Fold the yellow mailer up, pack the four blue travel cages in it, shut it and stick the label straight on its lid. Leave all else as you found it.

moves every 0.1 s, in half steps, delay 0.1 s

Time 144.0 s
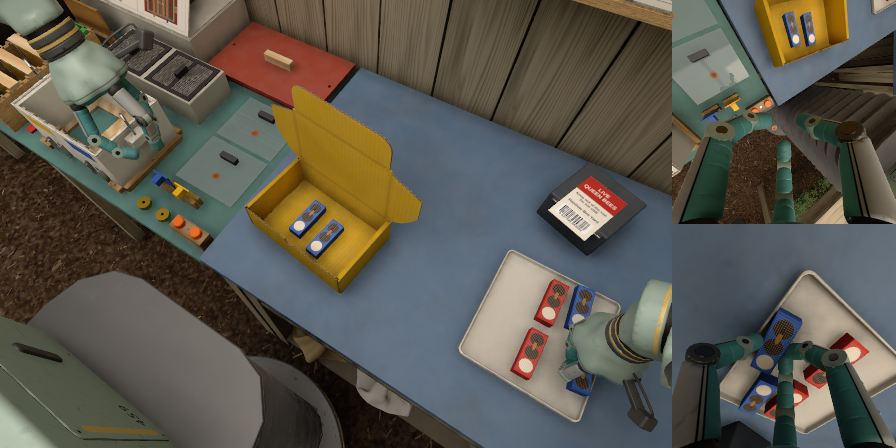C562 R585674277501600500410501544018t500465646i509505644m496505645e562586216 L421620351533591473580458457034t500525647i521488647m478487647e334581356

R474450505
R447422518500502503500e498460496
R419412532500506500500e496452505
R392418545500508500500e496452522
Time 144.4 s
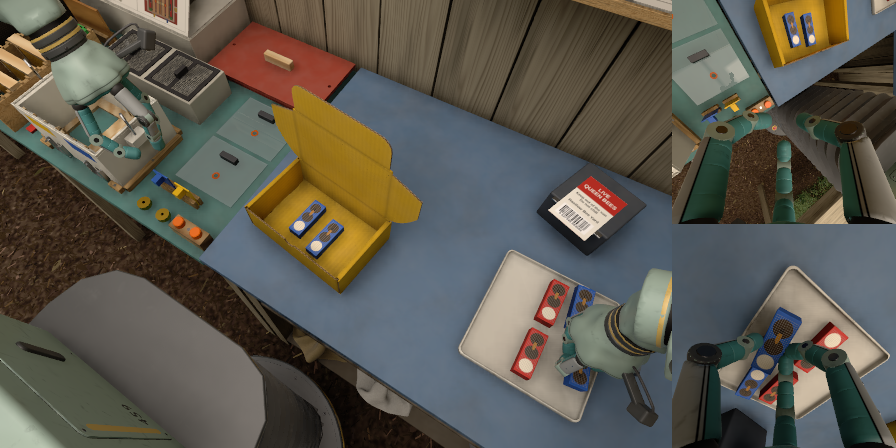C562 R580666279500600500410500544018t500465646i509505644m496505645e561583215 L422620351533591473580458457034t500525647i521488647m478487647e334581356

R378432554500510500500
R372446559499510502500
R371458564499510502500
R371466567500510500500
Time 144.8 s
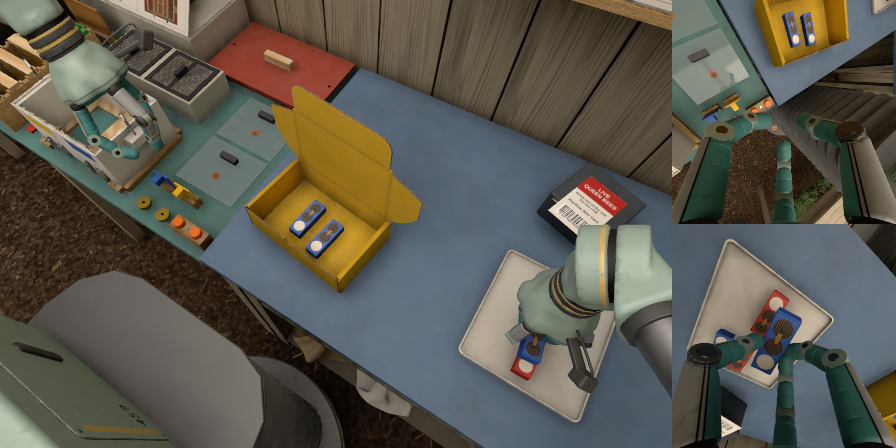C562 R560655288500600500413500549018t500465646i509505644m496505645e561576219 L421620351533591473580458457034t500525647i521488647m478487647e334581356

R369472570502510501500
R368476571502510501500
R369480573500510503500e476486609
R371484574500510500500e468484618
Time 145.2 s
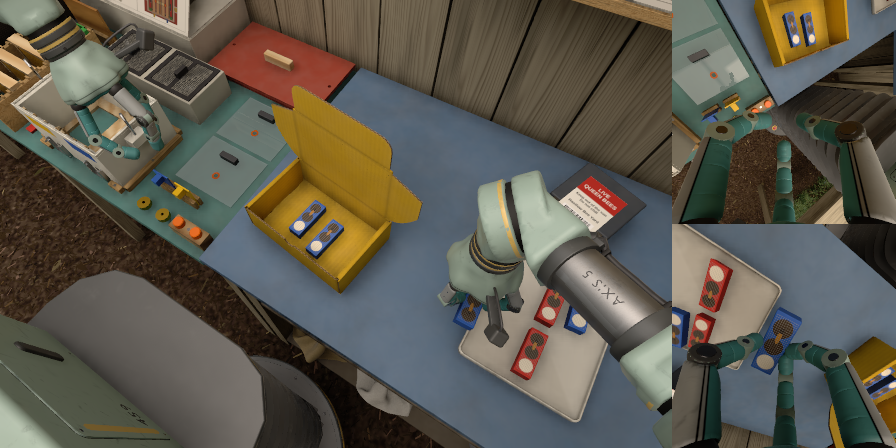C562 R538651300501600500416500554018t500465646i509505644m496505645e559573233 L421620351533591473580458457034t500525647i521488647m478487647e334581356

R373488578500512500500
R373492581500512500500
R375494582502512501500
R377498583502510501500
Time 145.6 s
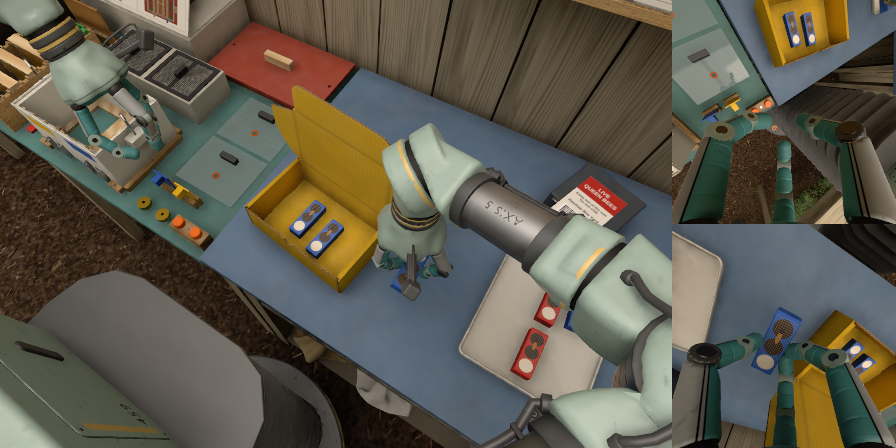C562 R516649313501600500420501560018t500465646i509505644m496505645e552571253 L421620351533591473580458457034t500525647i521488647m478487647e334581356

R380502585502510501500
R382508589502508501500
R385510592502506501500
R390518592502504501500
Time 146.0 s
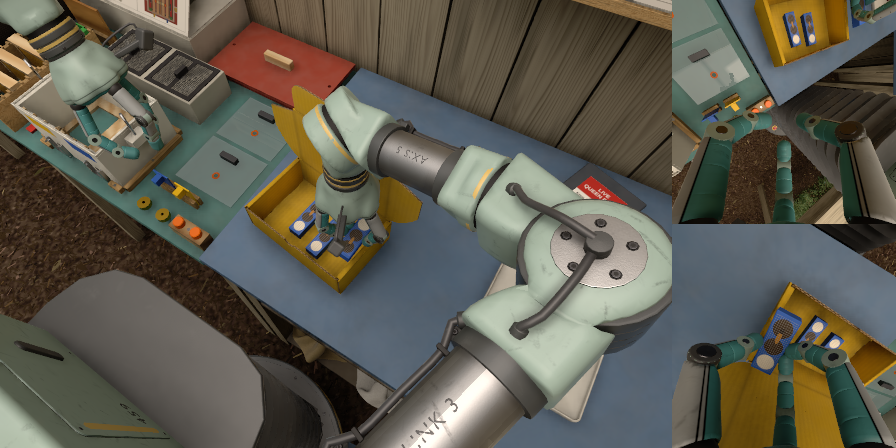C562 R495650328500600500424501564018t500465646i509505644m496505645e541573274 L421620351533591473580458457034t500525647i521488647m478487647e334581356

R399522590
R415530581
R436532570m506493495
R462524544
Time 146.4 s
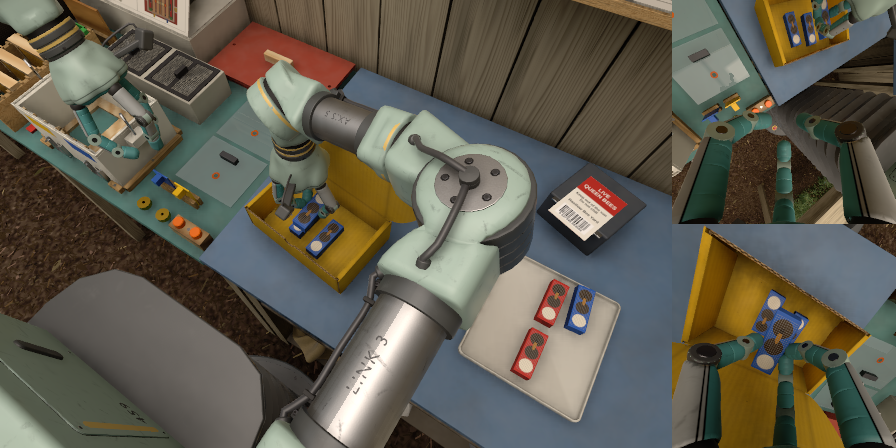C562 R478654344500600500424500566018t500465646i509505644m496505645e524577290 L421621351533591473580458457034t500525647i521488647m478487647e334581356

hold
hold
hold
hold
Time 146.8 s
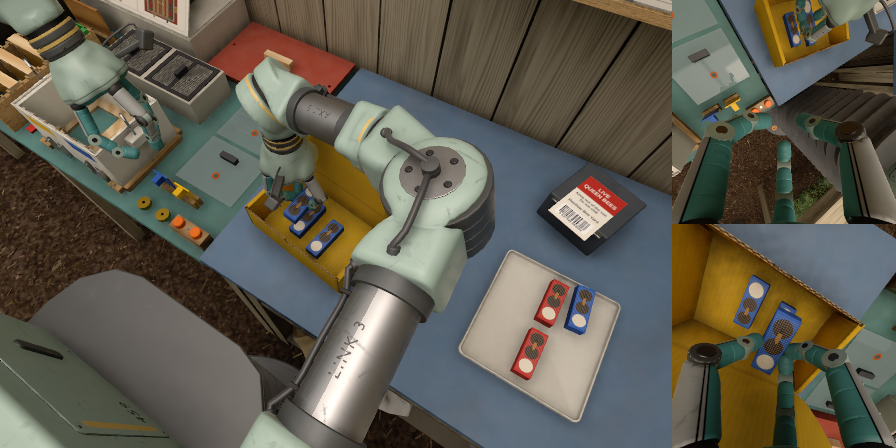C562 R475657348500600500424500565018t500465646i509505644m496505645e518581295 L421620351533591473580458457034t500525647i521488647m478487647e334581356

R500498497
hold
hold
R501498496
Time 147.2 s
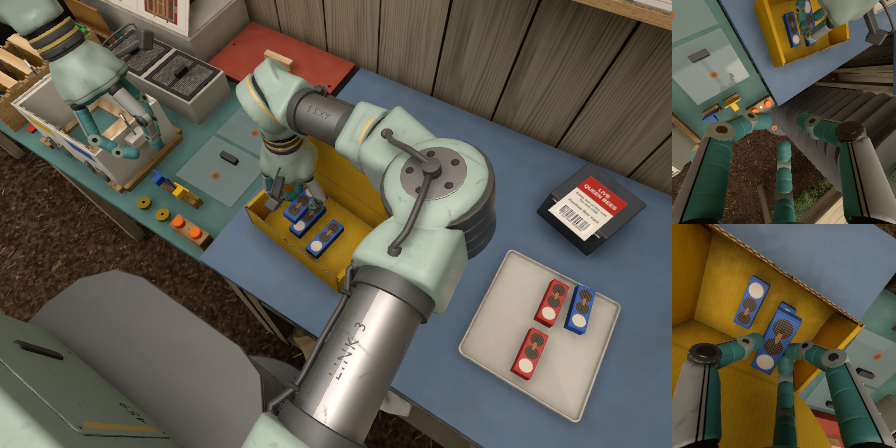C562 R474657348500600500424500565018t500465646i509505644m496505645e518581295 L421621351533591473580458457034t500525647i521488647m478487647e334581356

hold
hold
R502498497
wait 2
R501518496
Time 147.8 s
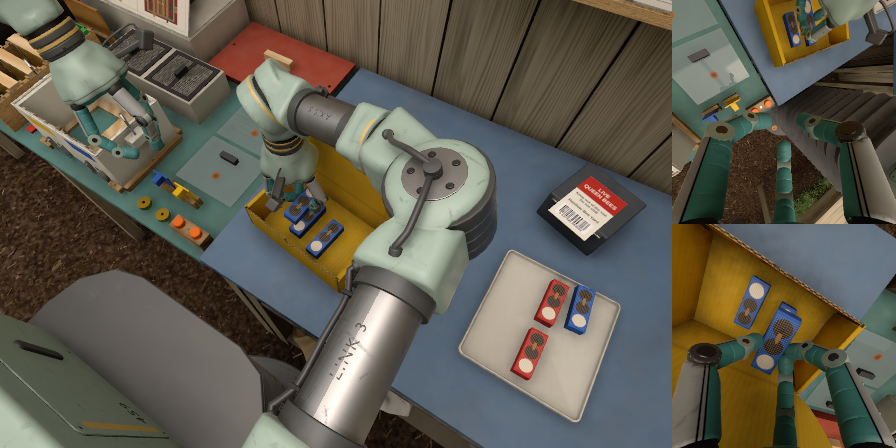C562 R475657348500600500424500565018t500465646i509505644m496505645e519581295 L421621351533591473580458457034t500525647i521488647m478487647e334581356

R501540496
R501558496e491534508
R501560496500502500500e492538507
R501550496
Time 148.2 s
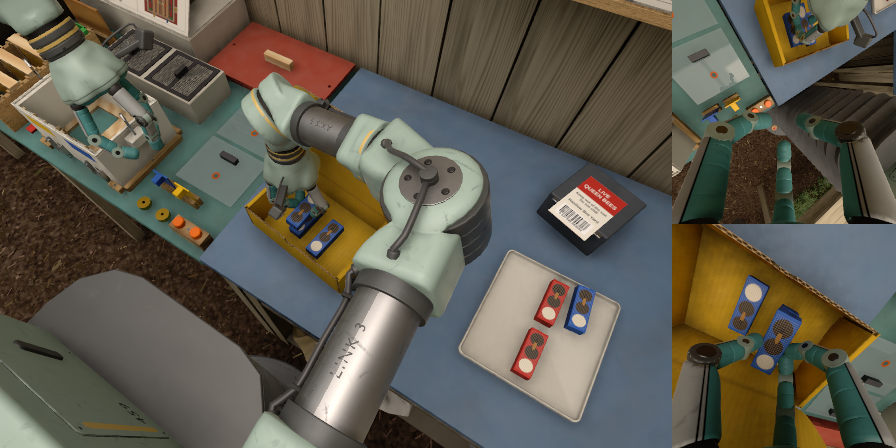C562 R475664348500600500424500565018t500465646i509505644m496505645e518584295 L421620351533591473580458457034t500525647i521488647m478487647e334581356

R501542496t500507498i496498498m504495497
R500524497t500502499i499499499m501498499
Rt500499500i501500500m499500500
Rt500497500i502501500m498501500
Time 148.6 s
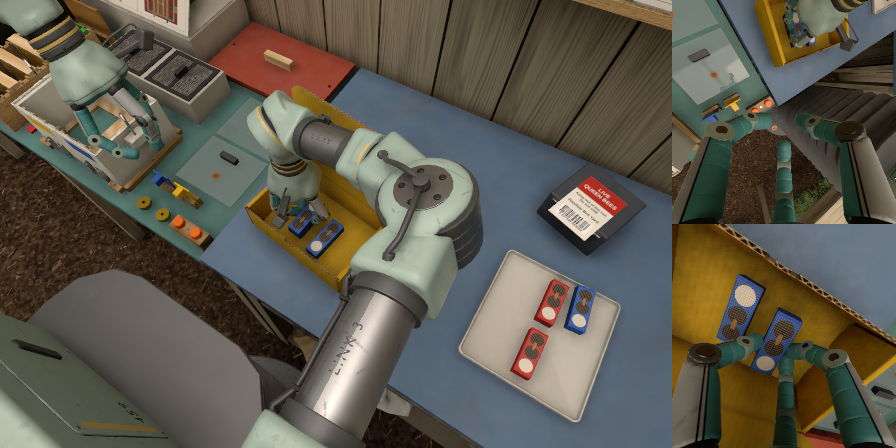C562 R475671348500600500425500566019t500465646i509505644m496505645e518589296 L421621351533591473580458457034t500525647i521488647m478487647e334581356

Rt500496500i503501500m497501500
Rt500496500i504502500m496502500
Rt500492500i516509502m483508501
Rt500496500i516510502m477511501
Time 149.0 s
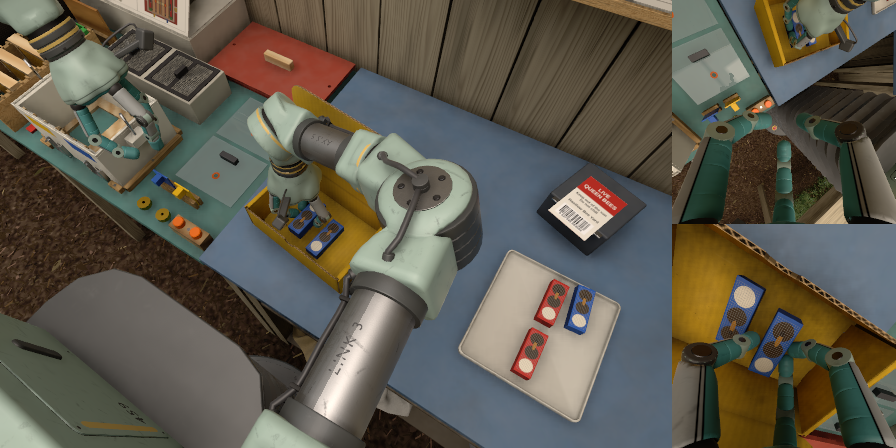C562 R475671348500600500425500566027t500460646i513507644m493507645e518589296 L421621351533591473580458457034t500525647i521488647m478487647e334581356

Rt500499500i514509502
Rt500504501i508505501
Rt500506501
Rt500507500
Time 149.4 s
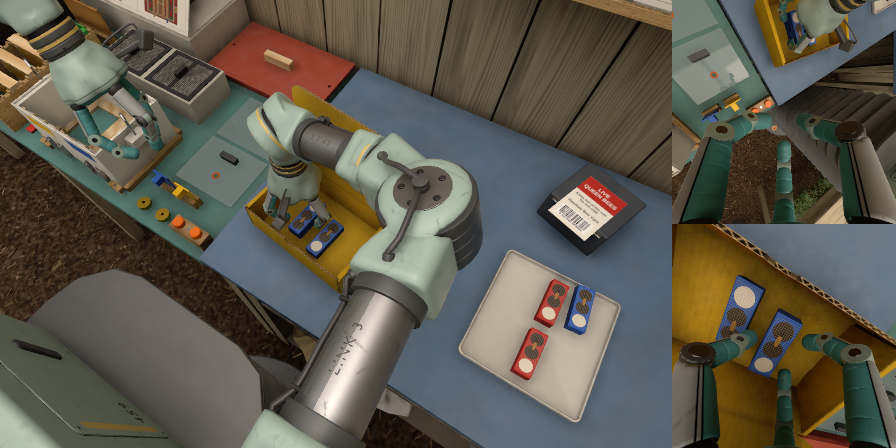C562 R475671348500600500425500566055t500459647i528516646m472517646e518589296 L421621351533591473580458457034t500525647i521488647m478487647e334581356

Rt500506500
hold
hold
Rm499500500
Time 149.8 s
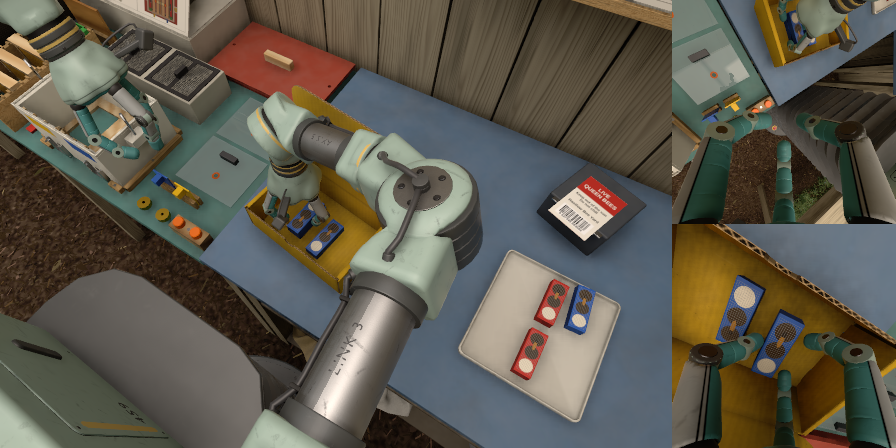C562 R475671348500600500425500566052t500465647i529517646m471517646e518589296 L421621351533591473580458457034t500525647i521488647m478487647e334581356

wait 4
R502496497
hold
hold
R502462494
R506426489
R517392470
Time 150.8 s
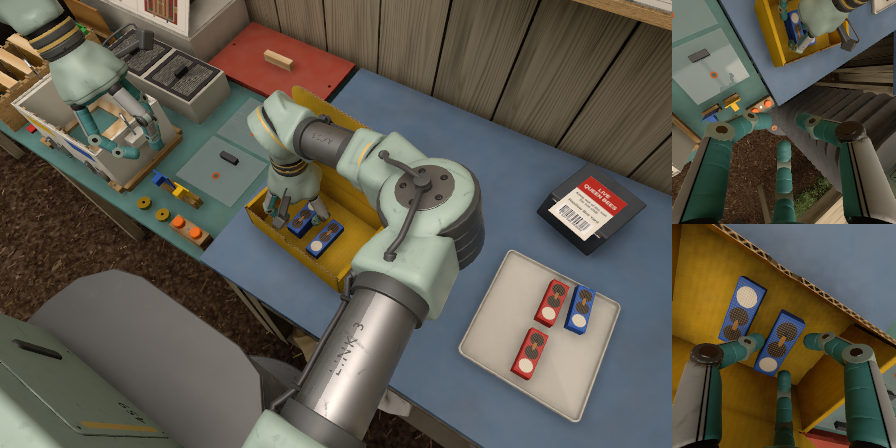C562 R475669347500600500425500566053t500466647i529517646m470517646e518589296 L421621351533591473580458457034t500525647i521488647m478487647e334581356

R532388447
R554404420
R574428403
R590454392
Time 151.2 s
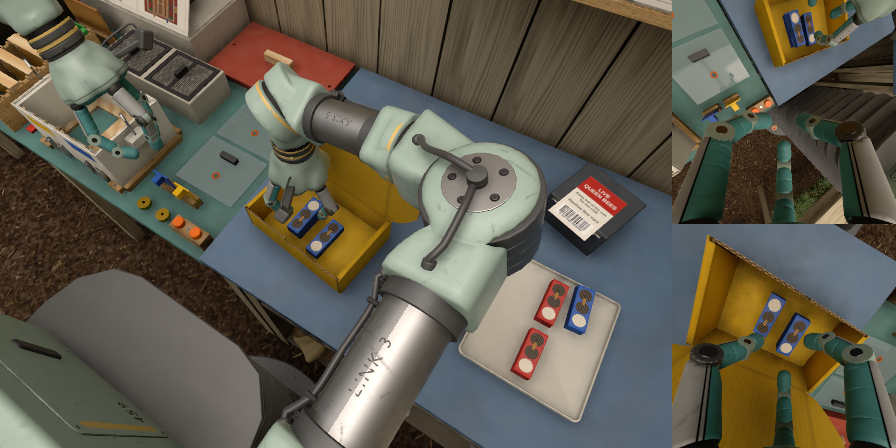C562 R481651339500600501425500566053t500466647i529517646m470517646e526576289 L421620351533591473580458457034t500525647i521488647m478487647e334581356

R598472388497498500500
R604486390497496500500
R606494394498494499500
R611500400500492500500
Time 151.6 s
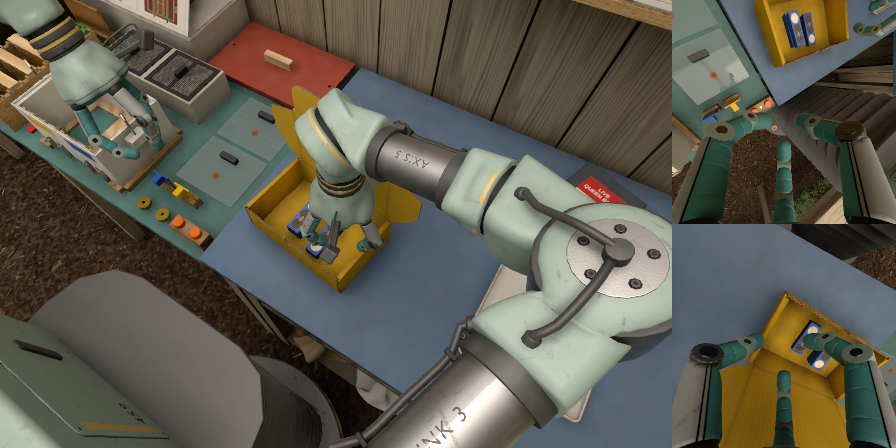C562 R498646321500600500424500565053t500466647i529517646m470517646e542571272 L421620351533591473580458457034t500525647i521488647m478487647e334581356

R616502404500490500500e561492374
R621506410500490500500e551500376
R625510415498490499500e543502378
R627514425498492499500e536512385
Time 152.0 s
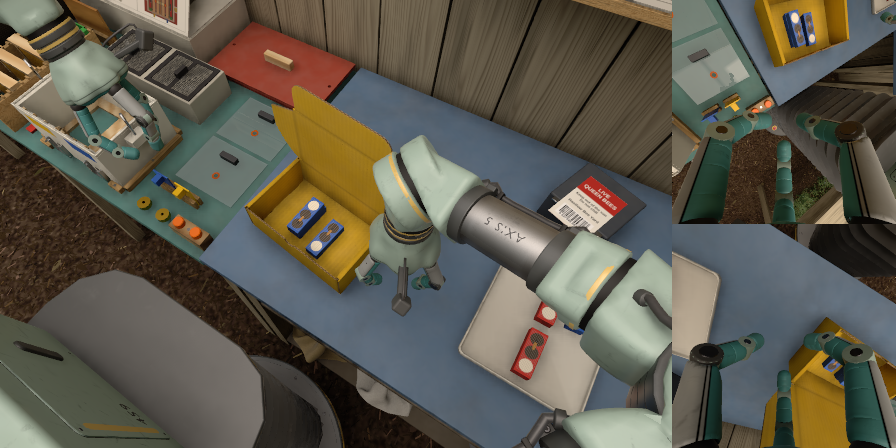C562 R518647305500600501421499561053t500466647i529517646m470517646e554570250 L421621351533591473580458457034t500525647i521488647m478487647e334581356

R631516433498492499500e527514393
R636520444500492500500e519516407
R639520453500492500500
R642522466500492500500
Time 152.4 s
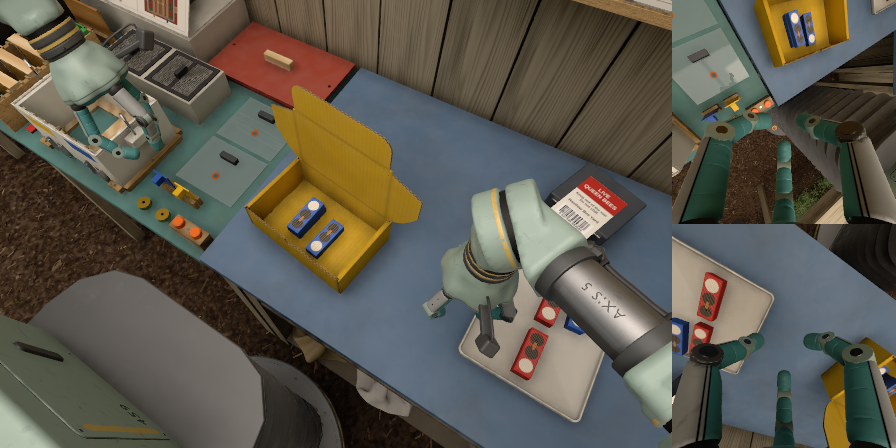C562 R541651294499600500418499557053t500466647i529517646m470517646e559572230 L421620351533591473580458457034t500525647i521488647m478487647e334581356

R644524480500490497500
R645526492500490497500
R644528507500490497500
R638528522500492500500
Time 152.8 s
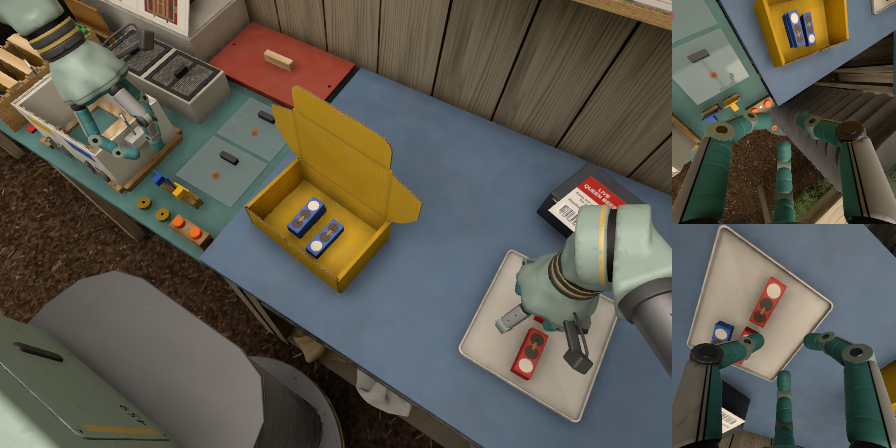C562 R566655291499600500415500552053t500466647i529517646m470517646e560575223 L422620351533591473580458457034t500525647i521488647m478487647e334581356

R629528533501492498500
R611524542501492498500
R590520544
R553510532
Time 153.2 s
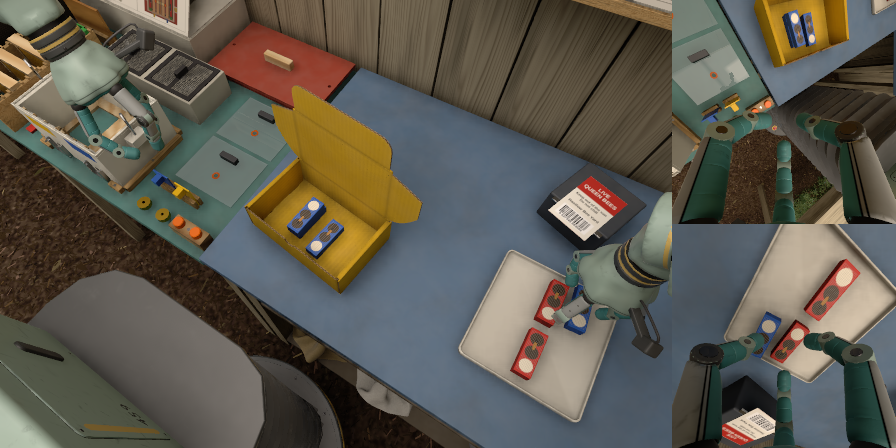C562 R587660297499600500413499548053t500466647i529517646m470517646e560580233 L422620351533591473580458457034t500525647i521488647m478487647e334581356

R525504516
hold
hold
hold
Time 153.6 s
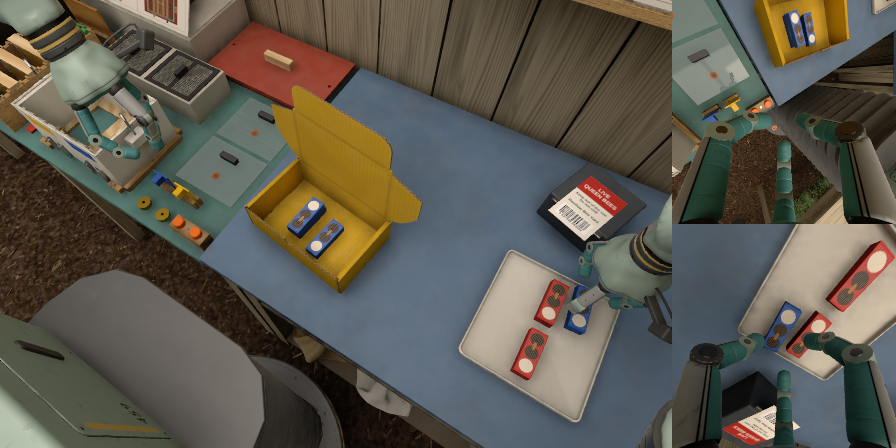C562 R593662300500600500412500548053t500466647i529517646m470517646e558583241 L421620351533591473580458457034t500525647i521488647m478487647e334581356

hold
hold
R497498500
hold
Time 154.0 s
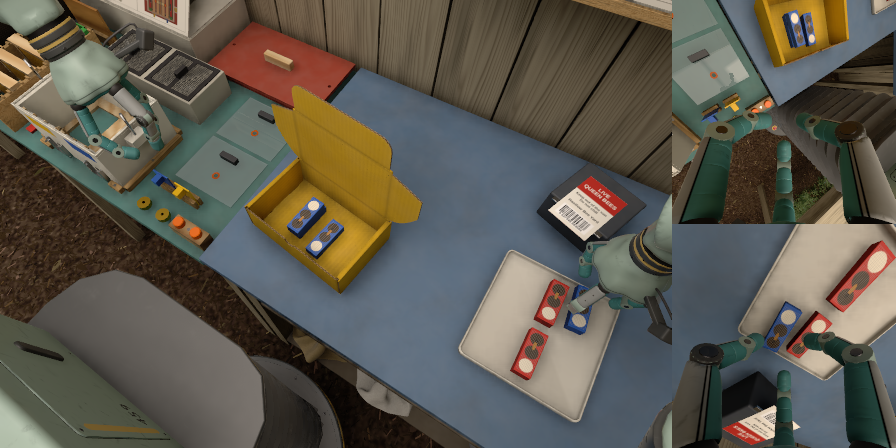C562 R593662300500600500412500548053t500466647i529517646m470517646e559583241 L422620351533591473580458457034t500525647i521488647m478487647e334581356

hold
hold
R498518499
R500538497500498500500
R500556497
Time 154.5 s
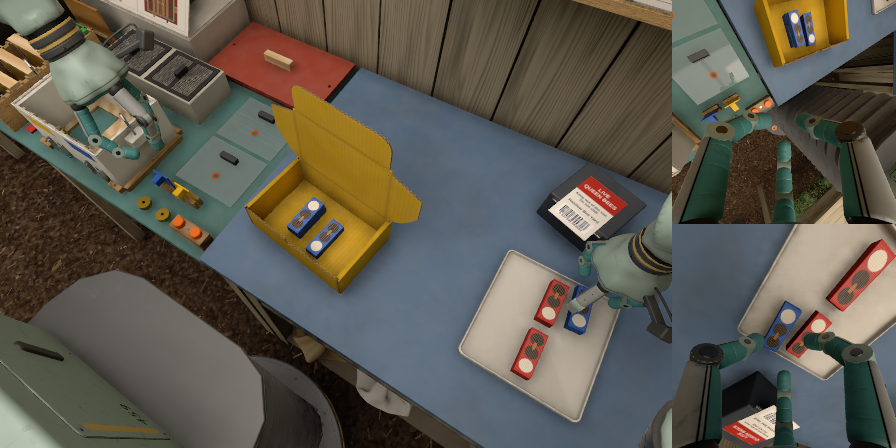C562 R593662300500600500412500548053t500466647i529517646m470517646e558584241 L421620351533591473580458457034t500525647i521488647m478487647e334581356

R502556497
R501550498
R498540499
R498524499
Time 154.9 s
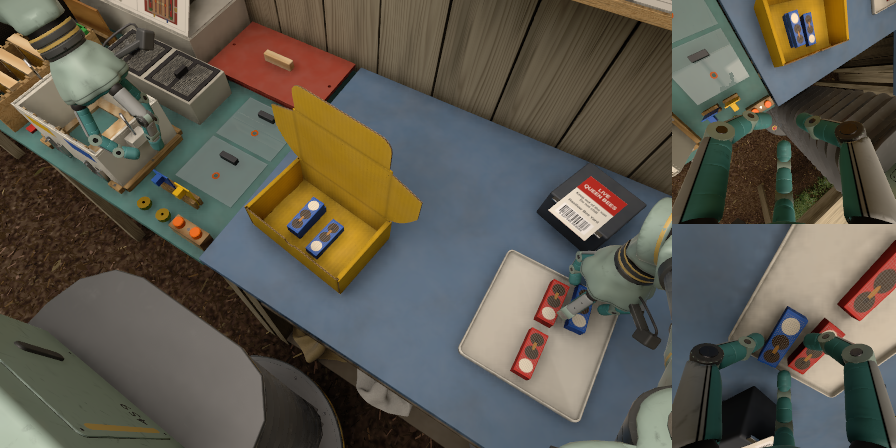C562 R593672300500600500412500547053t500466647i529517646m470517646e558590243 L422620351533591473580458457034t500525647i521488647m478487647e334581356

hold
hold
Rt500505499i497498500m503498500
Rt500506500i496498501
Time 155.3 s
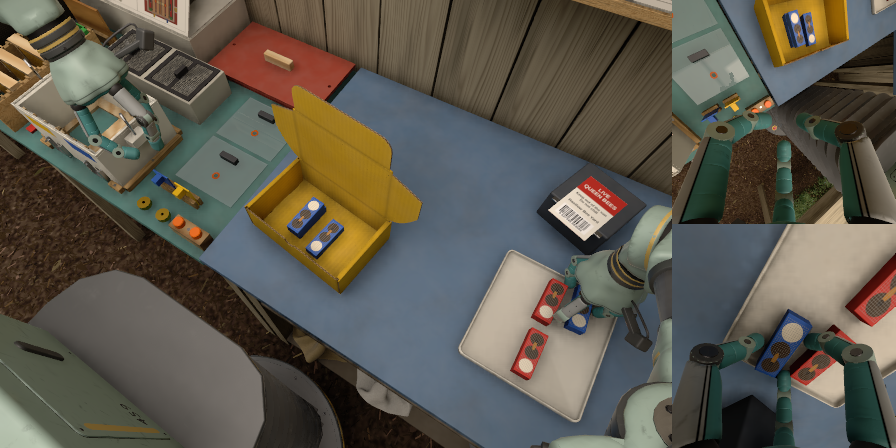C562 R593675300500600500412500547053t500466647i529517646m470517646e558592244 L422620351533591473580458457034t500525647i521488647m478487647e334581356

Ri496498500m503498500
Rt500504500i496498500m503498500
Rt500505500i495497500m503498501
Rt500505500m503498500
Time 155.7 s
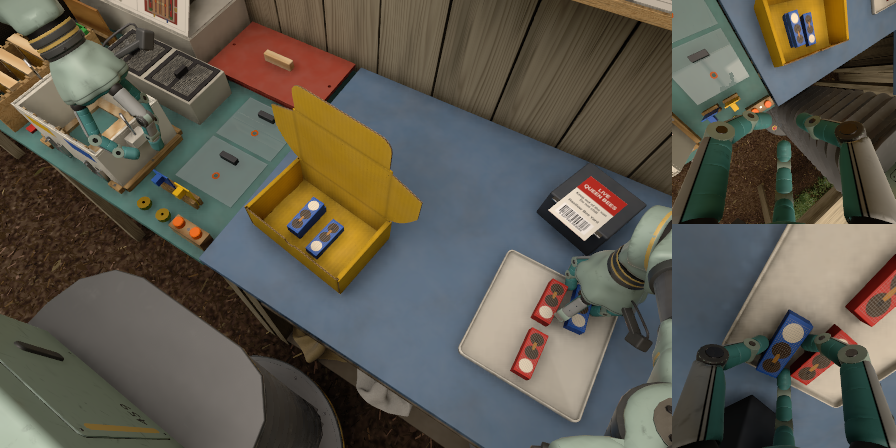C562 R593675300500600500412500547043t500472647i526515647m473515646e558592244 L422620351533591473580458457034t500525647i521488647m478487647e334581356

Rt500499500i500499500m504498500
Rt500499500m505497500
Ri501500499
Rm505497500
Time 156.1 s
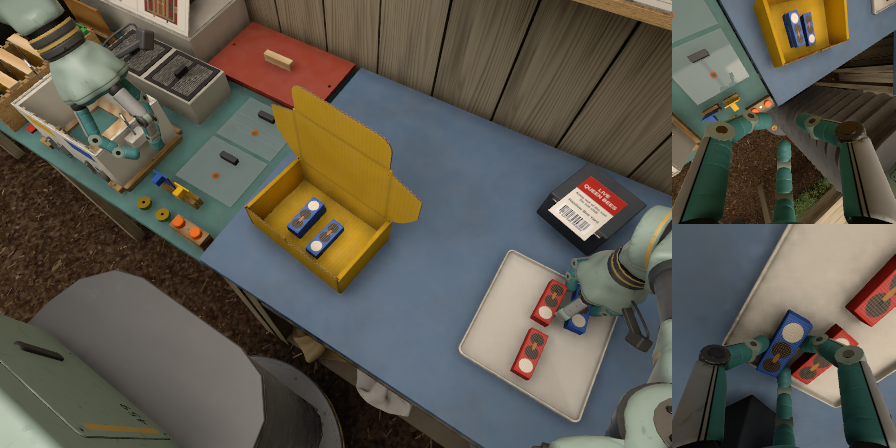C562 R593675300500600500412500547040t500472647i524514647m476514647e558592244 L421620351533591473580458457034t500525647i521488647m478487647e334581356

Rm505496500
Rt500501499m503498499
Rt500506498i496497499m504497498
Rt500510497i492495497m507495496
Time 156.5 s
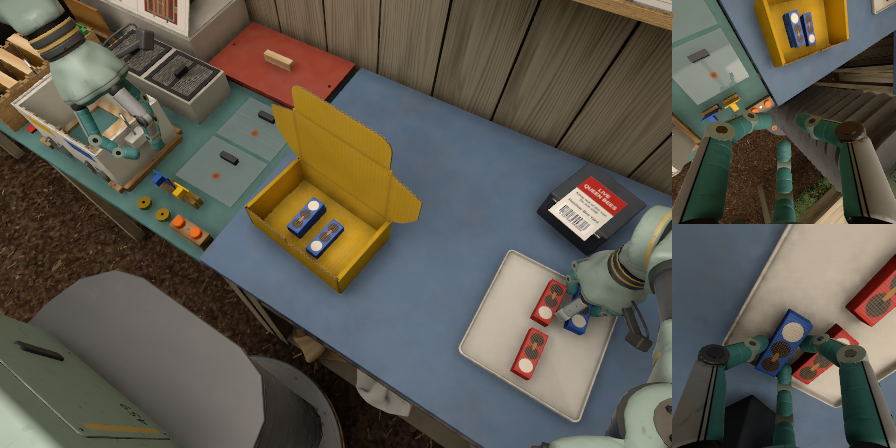C562 R593675300500600500412500547038t500471647i524514646m480512648e558592244 L421620351533591473580458457034t500525647i521488647m478487647e334581356

Rt500512496i489493496m510493495
Rm509492495
Ri494494497m507491496
Ri498494499m503491498
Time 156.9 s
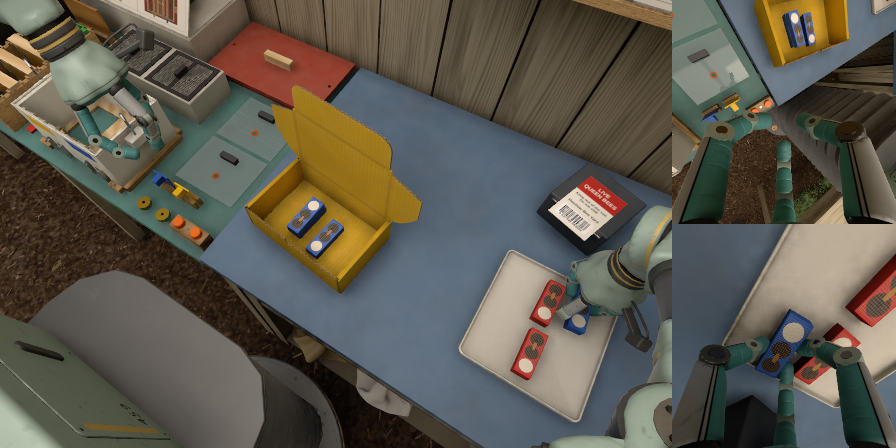C562 R593675300500600500412500547029t500473647i517513645m485512645e558592244 L422620351533591473580458457034t500525647i521488647m478487647e334581356

Rm502491498
hold
Ri499493498m502491497
hold
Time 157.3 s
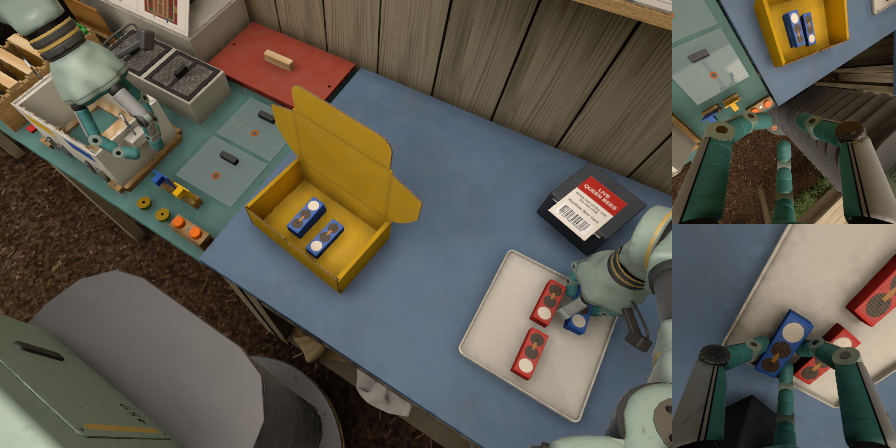C562 R593675300500600500412500547029t500473647i517513645m485512645e558592244 L422620351533591473580458457034t500525647i521488647m478487647e334581356

hold
R497496498i500493499m501491498
hold
hold
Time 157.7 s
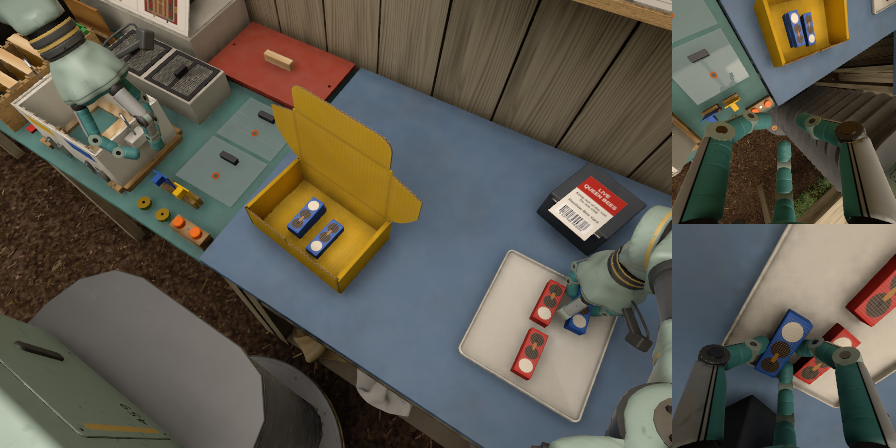C562 R593675300500600500412500547029t500472647i518512645m485511645e558592244 L422620351533591473580458457034t500525647i521488647m478487647e334581356

Rm500490498
hold
hold
R498482496i501493499m500492498
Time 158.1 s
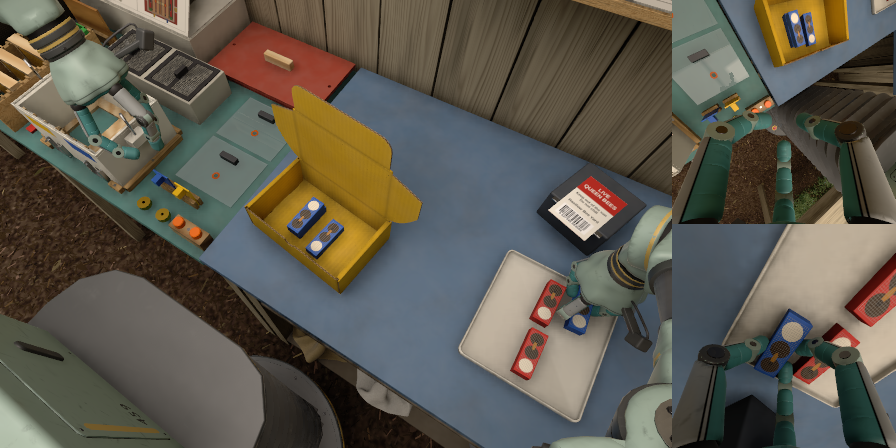C562 R593675300500600500412500547029t500472647i518512645m485510645e558592243 L422620351533591473580458457034t500525647i521488647m478487647e334581356

R498468496
R494456495
R484456491
R462466477
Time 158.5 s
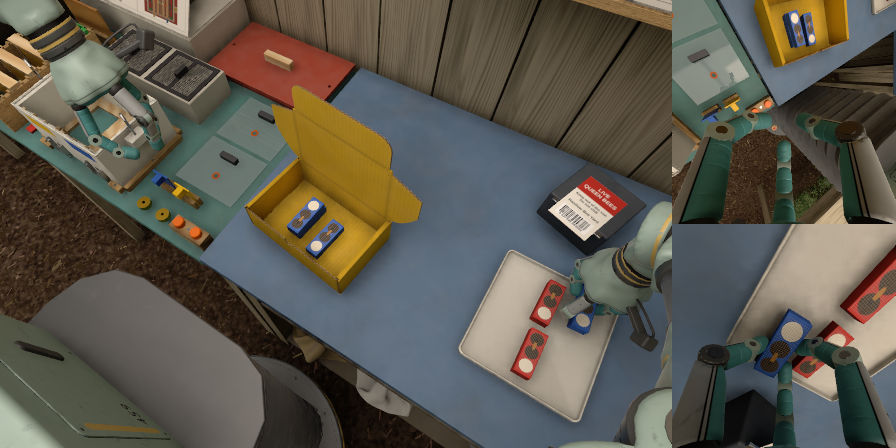C562 R593672300500600500412500547029t500472647i518511645m485510645e558589242 L422620351533591473580458457034t500525647i521488647m478487647e334581356

R439476465
R409480458500502500500e511468434
R387478461500506500500e508468436
R371468472500508500500e503464452
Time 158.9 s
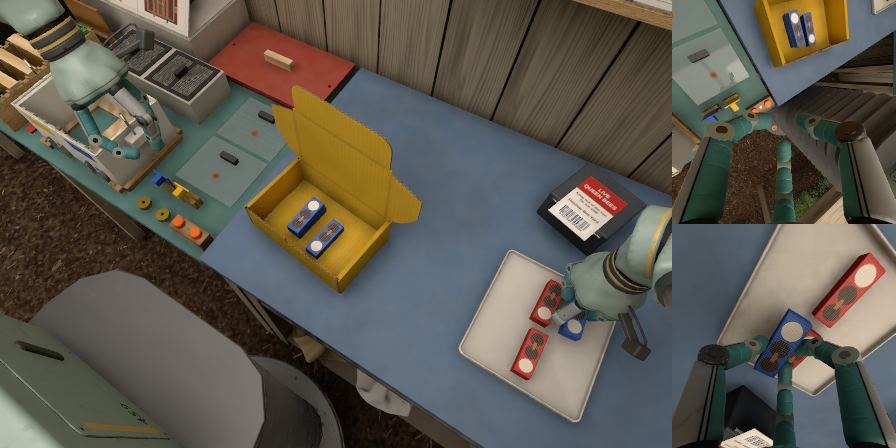C562 R584667295500600500412500547029t500472647i518511645m485510645e560584233 L422620351533591473580458457034t500525647i521488647m478487647e334581356

R362464485499510502500
R359458503499510502500
R359458515499510502500
R361458529499510502500
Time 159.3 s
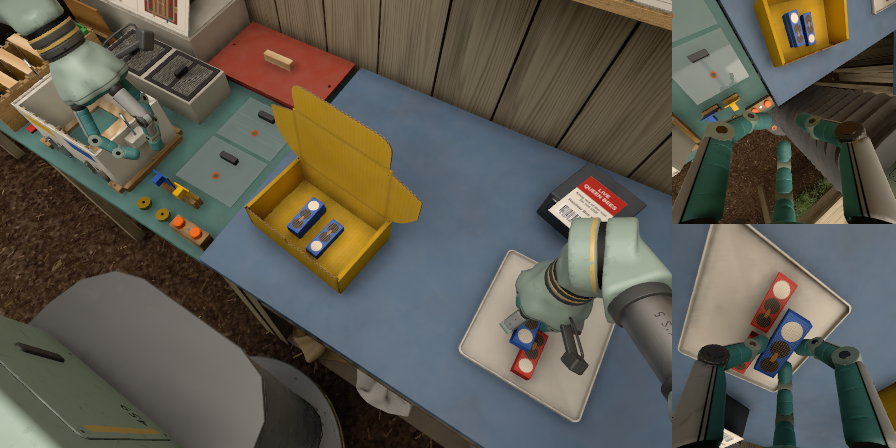C562 R562662292500600500415500552029t500472647i518511645m485510645e561578226 L421620351533591473580458457034t500525647i521488647m478487647e334582356

R364460539499510502500
R366462550499510502500
R370466558500510500500
R373470565502510501500e469484609
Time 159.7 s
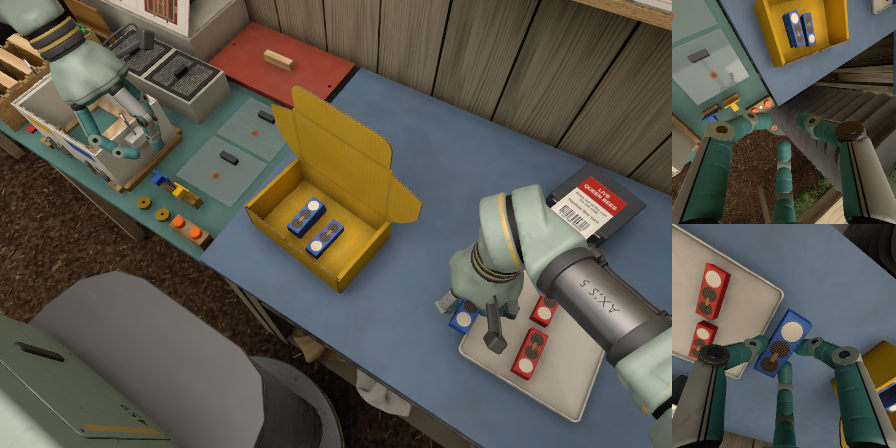C562 R539655298500600500418501557029t500472647i518511645m485510645e559575234 L422620351533591473580458457034t500525647i521488647m478487647e334582356

R375476569502510501500e462484611
R378480574502510501500t500513495i502493499
R380488578500510500500
R383494585499510502500
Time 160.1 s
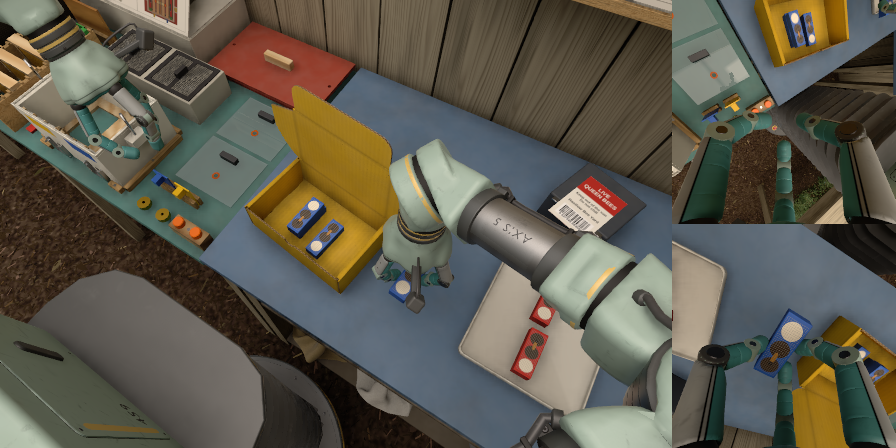C562 R517651310501600500421500562029t500472647i518511645m485510645e553572252 L421621351533591473580458457034t500525647i521488647m478487647e334581356

R386500587500508503500
R394510590502506501500
R403520588
R421530581
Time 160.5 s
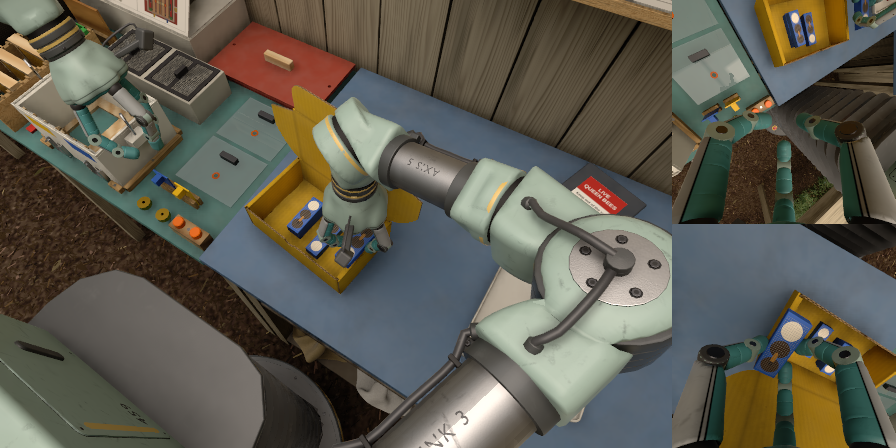C562 R498651325500600499425500566029t500472647i518511645m485510645e541573273 L421621351533591473580458457034t500525647i521488647m478487647e334582356

R440534568
R465524544
hold
hold
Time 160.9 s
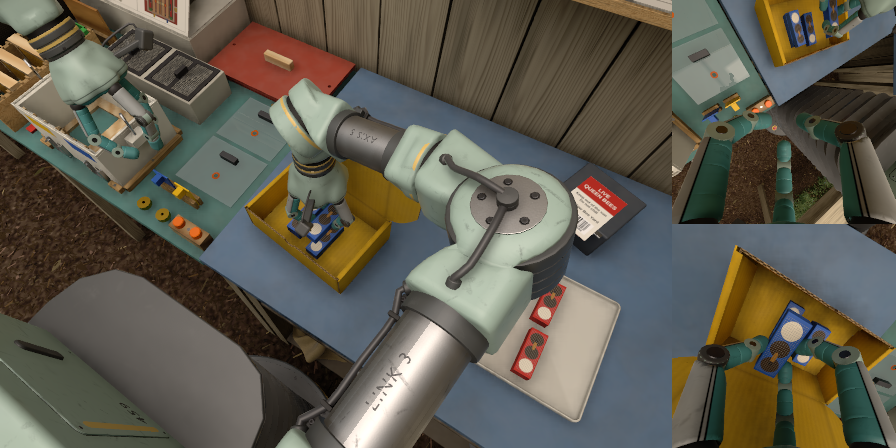C562 R486657337500600499425501566029t500472647i518511645m485510645e530578286 L421621351533591473580458457034t500525647i521488647m478487647e334581356

hold
hold
hold
hold
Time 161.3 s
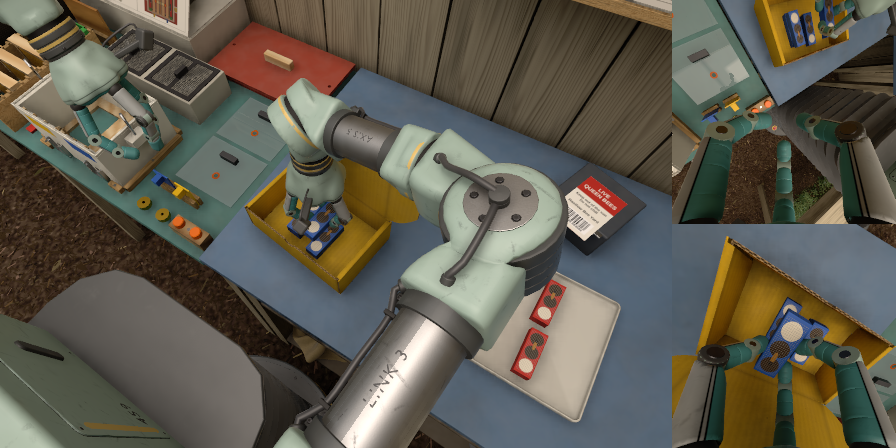C562 R485657338500600500425500566029t500472647i518511645m485510645e530579286 L421620351533591473580458457034t500525647i521488647m478487647e334581356

R502498497
hold
hold
R502520497
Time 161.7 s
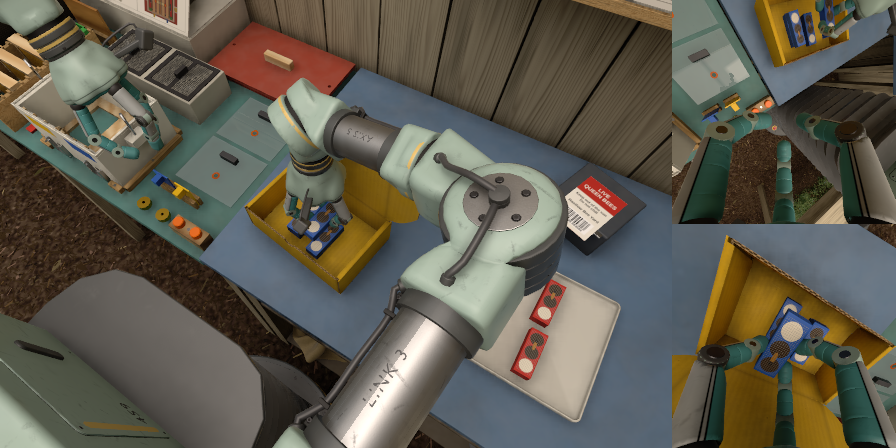C562 R486657338500600500425500566029t500472647i518511645m485510645e530579286 L421621351533591473580458457034t500525647i521488647m478487647e334582356

R501540498
R501560498
R498560499
R500552497
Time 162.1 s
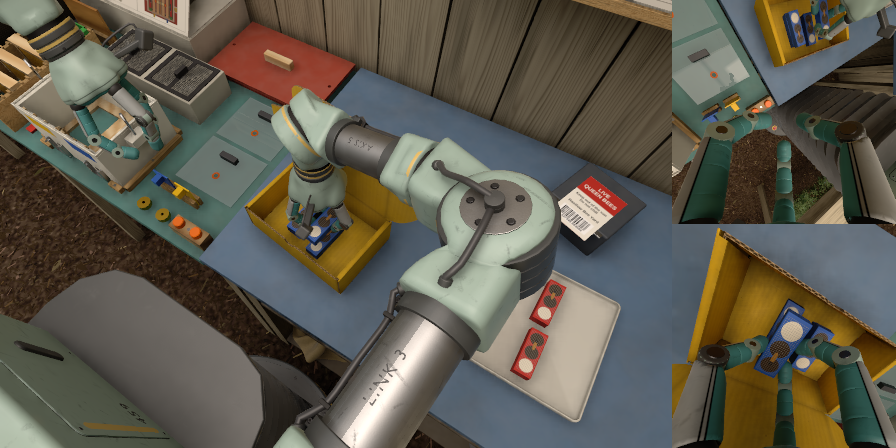C562 R486662338500600500425500566029t500472647i518511645m485510645e530583287 L421621351533591473580458457034t500525647i521488647m478487647e334582356

R500540497t500510496i500496499m501496499
R501522496t500503499i500498500m500498500
Rt500499500i501500500m499500500
R500500497t500498500i502501500m497500500
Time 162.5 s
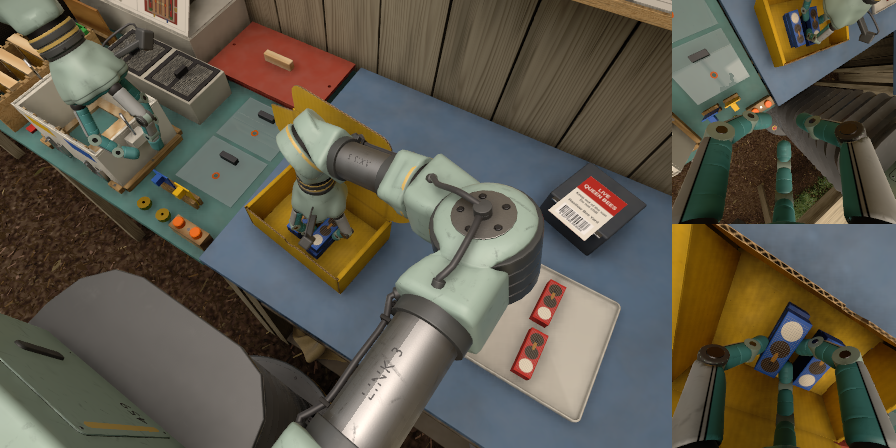C562 R486671338500600500425500566030t500472647i518511645m485511645e529588288 L421621351533591473580458457034t500525647i521488647m478487647e334582356

Rt500497500i503502500m496501500
Rt500496500i505502500m495502500
Rt500494500i509504501m489506501
Rt500497499i508504501m489505501
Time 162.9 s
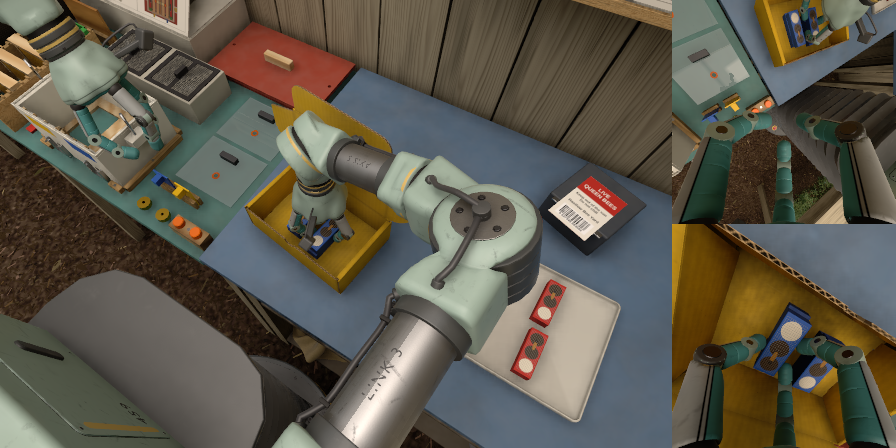C562 R486671338500600500425500566037t500468647i521513645m482512645e529589288 L421620351533591473580458457034t500525647i521488647m478487647e334581356

Rt500500499i506503501
hold
Rt500501500
hold
